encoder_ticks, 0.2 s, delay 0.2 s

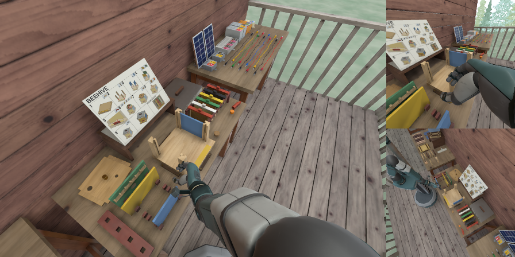R joints -93 28 136 -38 57, -1 513 225, -53 44 -73, 64 77 1, 30, tips 15 25 124, 21 69 125, 4 69 126. Torso joints 689. Base. Head 70 53. Camera -34 243 873, 21 57 -80, 94 -35 0
992,2365,3593,1610,2700,30,15,25,124,21,69,125,4,69,126,689,0,0,2048,2841,2647

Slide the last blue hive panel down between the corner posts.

993,2365,3593,1610,2700,30,15,25,124,21,69,125,4,70,126,689,9,0,2068,2841,2647
